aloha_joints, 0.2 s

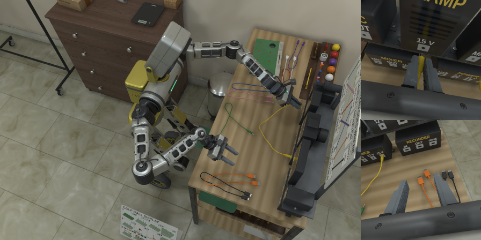R joints 110 66 -107 131 43 -67 -102, 500 -240 1005, 82 -2 -57, -2 -100 0, 45. L joints 87 27 -83 69 44 -55 -127, 722 161 986, 82 -1 -57, -2 -100 -1, 11. Torso joints 346. Base. Camera 582 -847 2292, -26 47 -84, 93 37 -7
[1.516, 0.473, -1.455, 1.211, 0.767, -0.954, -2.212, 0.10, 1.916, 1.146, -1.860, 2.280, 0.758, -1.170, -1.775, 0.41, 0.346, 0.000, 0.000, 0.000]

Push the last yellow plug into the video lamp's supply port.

[1.518, 0.441, -1.452, 1.144, 0.782, -0.930, -2.243, 0.00, 1.916, 1.146, -1.860, 2.280, 0.758, -1.170, -1.774, 0.41, 0.346, 0.000, 0.000, 0.000]
